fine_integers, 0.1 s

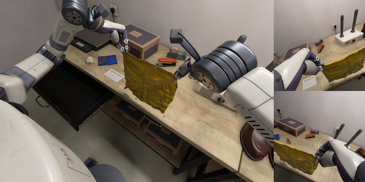R 519 -110 1204, 7 41 -91, 100 0 8, 0, tips 17 44 123, 23 54 126, 6 53 124, -10 43 56, -22 42 51. L 520 141 1203, 8 -34 -94, -100 0 -9, 0, tips 14 -40 125, 24 -48 125, 6 -49 126, -11 -43 56, -22 -42 51. Base. Camera 166 -186 1510, 52 37 -77, 61 -79 3
51926,-11004,120411,-19987,-20436,-5111,0,1676,4358,12319,2322,5446,12563,577,5296,12445,-1022,4268,5593,-2191,4183,5089,52046,14081,120312,20548,-20794,4562,0,1419,-4028,12531,2431,-4825,12509,626,-4907,12583,-1054,-4275,5585,-2203,-4154,5100,0,0,0

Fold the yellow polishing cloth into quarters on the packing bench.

51601,-11069,120366,-19990,-20439,-5106,0,1644,5153,12010,2219,4970,12332,573,4891,12183,-1034,4291,5560,-2150,4170,5127,51680,14078,120269,20558,-20798,4496,0,1656,-5479,11979,2168,-4131,12245,560,-4303,12256,-1029,-4274,5589,-2127,-4071,5160,1,16,0
